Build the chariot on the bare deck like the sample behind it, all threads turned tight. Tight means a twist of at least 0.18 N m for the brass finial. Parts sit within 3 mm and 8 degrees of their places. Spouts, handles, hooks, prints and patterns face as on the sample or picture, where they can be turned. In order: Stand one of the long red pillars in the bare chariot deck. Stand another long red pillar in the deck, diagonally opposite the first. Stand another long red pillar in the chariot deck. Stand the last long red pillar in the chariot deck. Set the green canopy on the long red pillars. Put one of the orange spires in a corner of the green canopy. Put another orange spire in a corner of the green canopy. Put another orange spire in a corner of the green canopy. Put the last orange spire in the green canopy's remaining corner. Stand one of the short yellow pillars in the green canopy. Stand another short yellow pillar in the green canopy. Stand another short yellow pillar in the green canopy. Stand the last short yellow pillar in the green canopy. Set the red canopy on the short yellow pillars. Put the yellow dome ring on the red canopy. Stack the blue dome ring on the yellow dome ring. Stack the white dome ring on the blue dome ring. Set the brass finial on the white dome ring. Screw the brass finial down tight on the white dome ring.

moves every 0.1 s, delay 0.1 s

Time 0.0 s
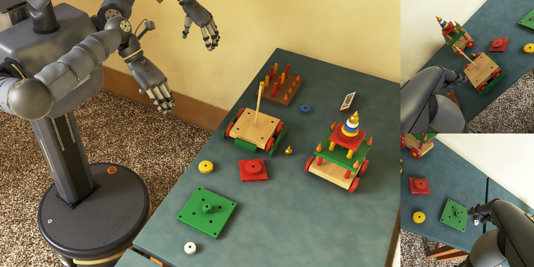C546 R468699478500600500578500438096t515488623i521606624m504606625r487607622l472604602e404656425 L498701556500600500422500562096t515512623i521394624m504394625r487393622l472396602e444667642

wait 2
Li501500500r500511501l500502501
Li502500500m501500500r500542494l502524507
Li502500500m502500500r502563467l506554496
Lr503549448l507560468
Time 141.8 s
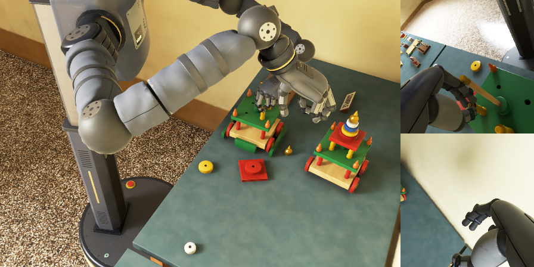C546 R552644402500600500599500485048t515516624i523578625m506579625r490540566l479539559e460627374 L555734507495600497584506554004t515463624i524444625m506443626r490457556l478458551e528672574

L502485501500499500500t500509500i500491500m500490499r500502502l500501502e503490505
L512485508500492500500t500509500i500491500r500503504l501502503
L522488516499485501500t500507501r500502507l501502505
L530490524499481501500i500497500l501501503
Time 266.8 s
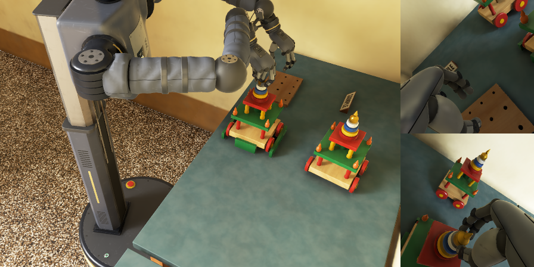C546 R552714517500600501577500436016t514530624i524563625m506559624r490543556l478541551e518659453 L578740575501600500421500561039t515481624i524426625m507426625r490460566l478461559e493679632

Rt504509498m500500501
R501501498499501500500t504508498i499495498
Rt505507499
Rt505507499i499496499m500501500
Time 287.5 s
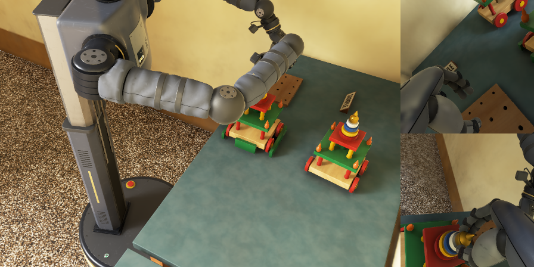C546 R552715516500600499472501596018t515530624i524563625m506563625r490541557l478541552e516667434 L578740575500600500421500561039t515481624i524426625m507426625r490460566l478461559e493678632

R500500500501543500500t502513496m500495498
R500501501501540500500t502511497i499493498m500496498r500501499
R500501501500538500500t502509497i499494498r499501499
R500501501500537500500t502509498m500497499e500491497
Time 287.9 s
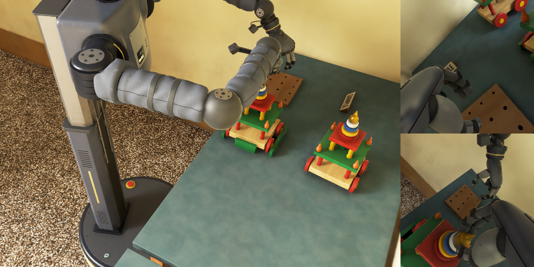C546 R552715516501600500534500594018t514530624i524563625m506563625r490542556l478542551e513660422 L578740575500600500421500561039t515481624i524426625m507426625r490460566l478461559e493678632

R500501501500538500500
R501500500501540500500t504512497m500496499
R501501500500543500500i498494498m500495498
R501501500500547500500
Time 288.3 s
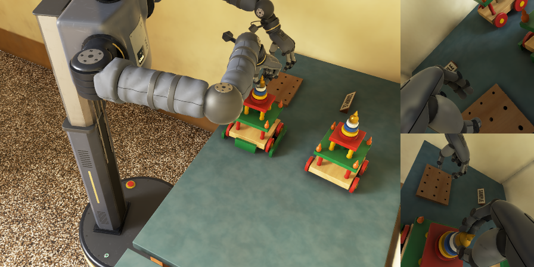C546 R552715516501600500575500566018t513530624i524563625m506563625r490543556l478542551e513656422 L578740575500600500421500561039t515481624i524426625m507426625r490460566l478461559e493678632

R501501501500550500500e510501536
R501501500500552500500
R501501500499552500500t505513496i499493498
R501501500499552500500t505514496e506505548
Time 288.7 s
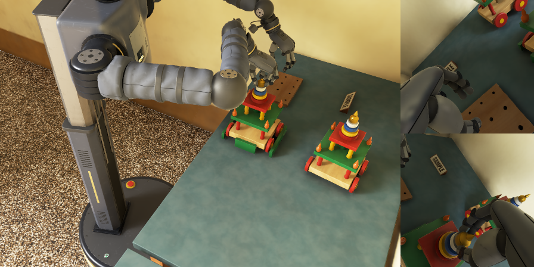C546 R552715516500600501600500490018t514530624i524563625m507563625r490543556l478542551e517657436 L578740575500600500421500561039t515481624i524426625m507426625r490460566l478461559e493678632

R501501500499550500500
R501500500499533500500
R501500500500513501500
R500501499500503501500
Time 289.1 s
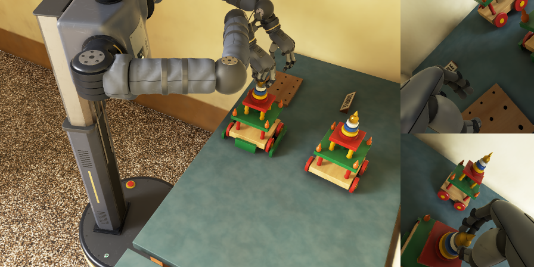C546 R552715517501600500579499438018t513530624i524562625m507563625r490543556l478542551e518660453 L578740575500600500421500561039t515481624i524426625m507426625r490460566l478461559e493679632

R500501498t507514496
hold
hold
Rt504508498i499496499m500497499
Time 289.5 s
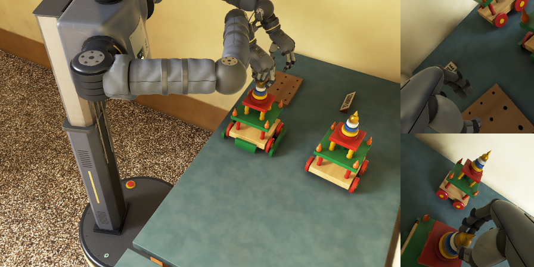C546 R552715517501600500578499438018t513530624i524562625m507563625r490543556l478542551e518660453 L578740575500600500421500561039t515481624i524426625m507426625r490460566l478461559e493679632

Rt500501500i500499500m500499500
Rt500499500i500501500m500501500
Rt500498500i500503500m500503500
Rt501497500i500504500m500504500
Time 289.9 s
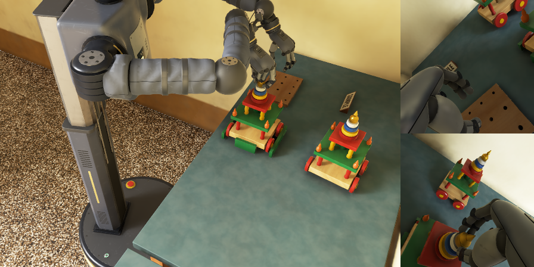C546 R552715516501600500578499437020t512528624i524563625m507563625r490543556l478542551e518660453 L578740575500600500421500561039t515481624i524426625m507426625r490460566l478461559e493679632

Ri500504500m500504500
Rt501498500
Rt501499500i500502500m500502500r500500503l501498502
R500500500500498500500r500499504l500499503
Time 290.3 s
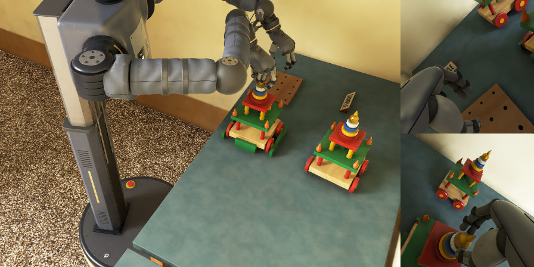C546 R552715517500600500578500437027t513525624i524567625m507568625r490543556l478542551e518660453 L578740575500600500421500561039t515481624i524426625m507426625r490460566l478461559e493679632

R500500500500493500500t501499500i499501500r500498507l501498506
R500499500500483500500l500499504
R500499499500471500500r500501503l500500502
R500500499500461500500r500500502l500500502e498493466
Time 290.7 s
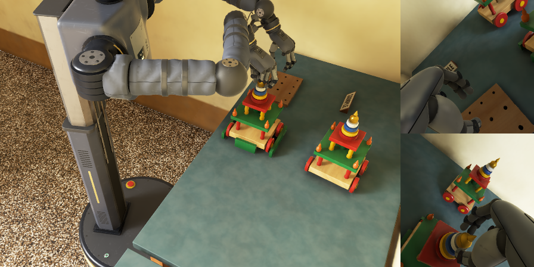C546 R552715517500600500588500453030t514524624i524569625m507569625r490541563l478539557e518660450 L578740575500600500421500561039t515481624i524426625m507426625r490460566l478461559e493679632

R499500499500453500500r500500502
R499500499500449501500e493496455
R500500499501448501500r500499501l501500501
R500500500501450500500r500499501e490498464 Le500499501
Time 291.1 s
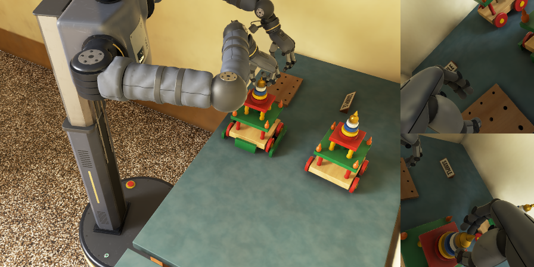C546 R552715516500600499598500522030t514524624i523569625m507569625r490541565l478539559e516657434 L578740575500600500421500561039t515481624i524426625m507426625r490460566l478461559e493678632

R499500500501455500500
R500499500501459500500
R501499500501461500500e496498490 Le500499500
R501499500501463500500
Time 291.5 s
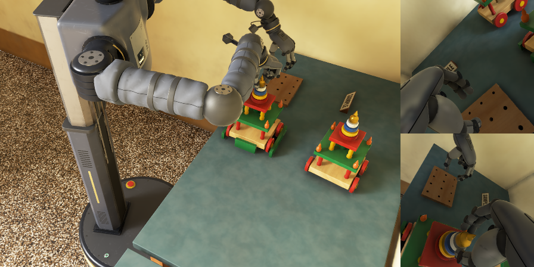C546 R552715516500600499563500578030t514524624i523569625m507569625r490540566l479539559e513657422 L578740575500600500421500561039t515481624i524426625m507426625r490460566l478461559e493678632

R501499500500464500500
R500501500500464501500e503514508
R500500500500461500500
R500499500500456500500
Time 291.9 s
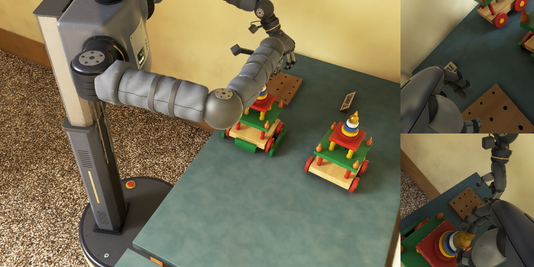C546 R552715516500600499521501598030t514524624i523569625m507569625r490540566l479539559e513660423 L578740575500600500421500561039t515481624i524426625m507426625r490460566l478461559e493678632

R499500501500453500500
R499501501500451500500e510507545
R500500501500450500500
R500499500500450500500
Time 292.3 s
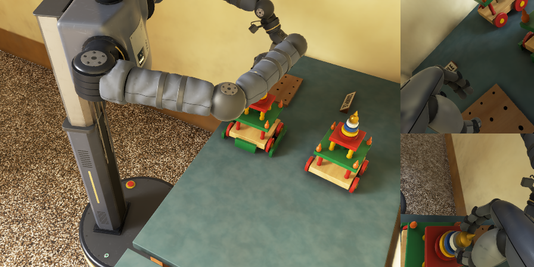C546 R552715516500600500454500589030t514524624i523569625m507569625r490540566l479539559e516667436 L578740575500600500421500561039t515481624i524426625m507426625r490460566l478461559e493678632

R499500500500463500500
R500500500499483499500
hold
hold
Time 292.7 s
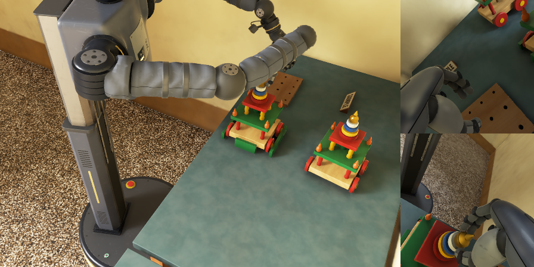C546 R552715517500600500416500554030t514524624i523569625m507569625r490540566l479539559e518666454 L578740575500600500421500561039t515481624i524426625m507426625r490460566l478461559e493678632

hold
hold
hold
hold
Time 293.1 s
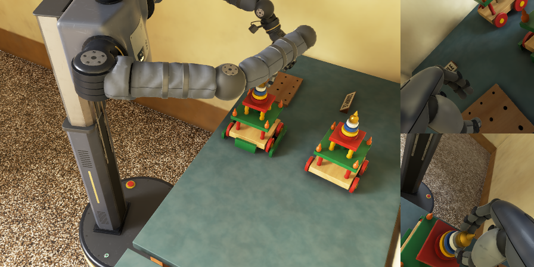C546 R552715517500600500416500554030t514524624i523569625m507569625r490540566l479539559e518666454 L578740575500600500421500561039t515481624i524426625m507426625r490460566l478461559e493678632

R500500500
hold
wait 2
Rt501504500i500496500m500496500
hold
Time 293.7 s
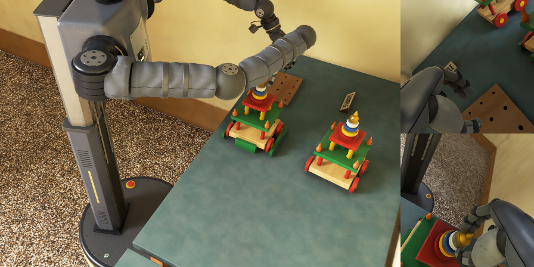C546 R552715517500600500416501554030t514524624i523569625m507569625r490540566l479539559e518666454 L578740575500600500421500561039t515481624i524426625m507426625r490460566l478461559e493678632

Ri500496500m500496500
Rt500503500i501500500m500496500
Rt500503500m500496500
R500499499500503500500t500501500i500501500
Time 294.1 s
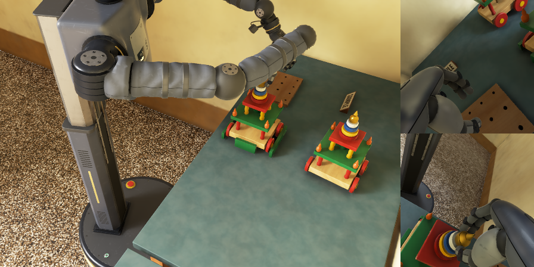C546 R552715517500600500416501554022t515528624i524566625m507564625r490540566l479539559e518666454 L578740575500600500421500561039t515481624i524426625m507426625r490460566l478461559e493678632

R500500499500518500500t501512497i499493499m499495498r500500499l500500499e500499476
R500500499500534500500t503525491i498486496m499489495r500500497l500500497
R499500499501541500500t504536484i497481493m499484492
R499499499501541500500t507537482i497481492m499483491r500500497l501501497e493499454
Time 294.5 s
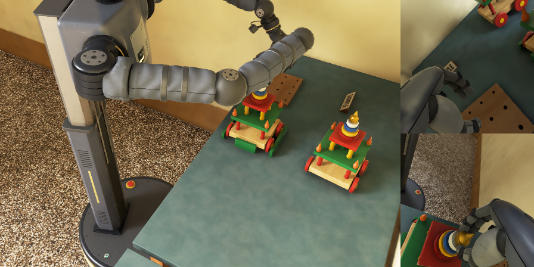C546 R552715517501600499427501568018t514530624i524564625m506562625r490540565l479539558e518666445 L578740575500600500421500561039t515481624i524426625m507426625r490460566l478461559e493678632

R499499500501539500500t509537482i496480493m499481491r500500497
R500499501501535500500t512536483i496481493m499480490l501501498
R499499501501521500500t513534484i496482493m500482491r500500497l500500498
R499499500500508500500t513530487i497484494m500485493l500500498
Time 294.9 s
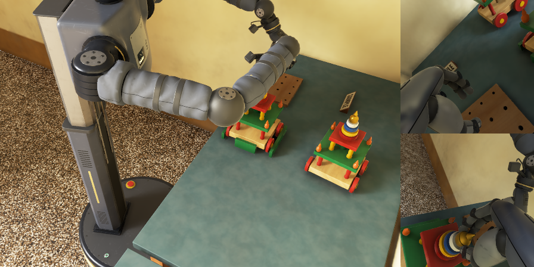C546 R552715517500600500483500599014t509533623i524562625m506561625r490540561l479540555e515665429 L578740575500600500421500561039t515481624i524426625m507426625r490460566l478461559e493678632

Rt513526489i497487495m499488494r500501497l500500498
R499499500500500500500t512522492i497488496m498489495l500501498
Rt509516495i498492497m499492497
Rt502506499i499497499m501498499r500499501l500500501
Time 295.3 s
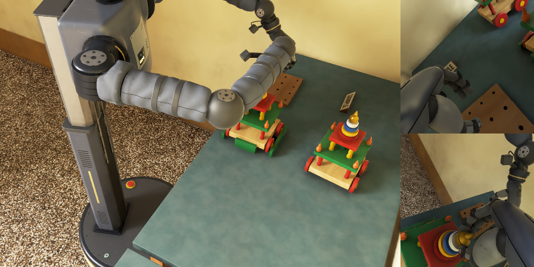C546 R552715516500600500490500600015t511532623i524563625m506561625r490541558l478541552e514665427 L579740575500600500421500561039t515481624i524426625m507426625r490460566l478461559e493678632

Rt499500500i501500500m501501500
Rt499499500i500501500m501503500
Rt500498499i500503500m501504500
Rt500497499i500504500m501504500
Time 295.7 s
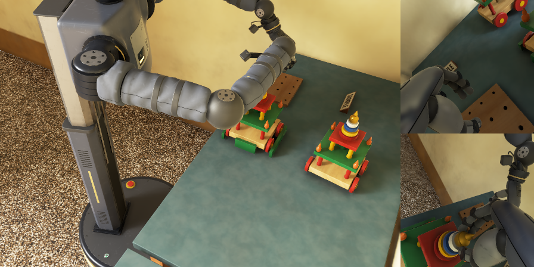C546 R552715517500600500490500600019t510530624i525564625m506562625r490540559l478541553e514665427 L578740575500600500421500561039t515481624i524426625m507426625r490460566l478461559e493678632

Rt503494500i500505500m500506500r500500502l500500502
R500500500t504495501i499503500r500500505
Rt504498501r500501504l501498503
Rr500501503l501498503
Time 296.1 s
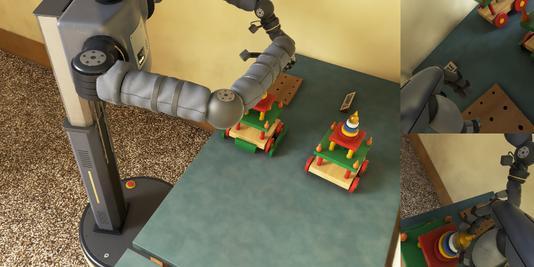C546 R552715517500600500490500600030t512524624i525569625m507569625r490539561l478541554e514665427 L578740575500600500421500561039t515481624i524426625m507426625r490460566l478461559e493678632

Rr500500502l501499504
Rr500500502l500500503
Rr500500502
hold
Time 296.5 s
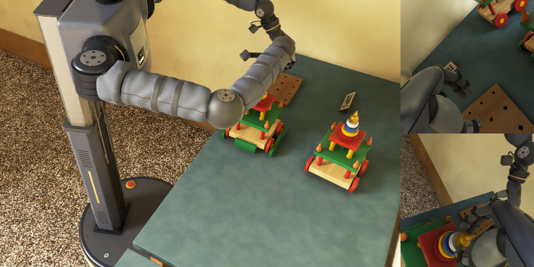C546 R552715517500600500490500600030t514524624i524569625m507570625r490540565l479539559e514665427 L578740575500600500421500561039t515481624i524426625m507426625r490460566l478461559e493678632

hold
hold
R500500499
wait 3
Rt501504500i500495500m499496500
hold
Rt500504500i500495500m500496500
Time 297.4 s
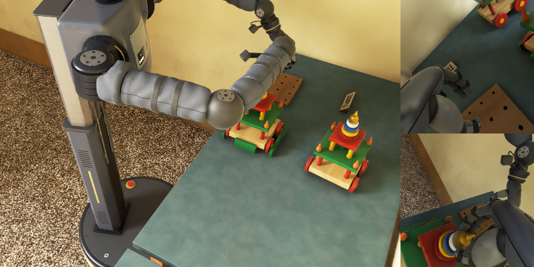C546 R552715516500600500490500600026t515526624i524567625m506568625r490540566l479539559e514665427 L578740575500600500421500561039t515481624i524426625m507426625r490460566l478461559e493678632

Rt500504500i500495500m500496500
Rt500499500i500498500m500496500
Rt501500500m500498500
Rt502516496i498492498m500495498r500500499l500500499
Rt503530489i497485495m499489495r500500497l501500497
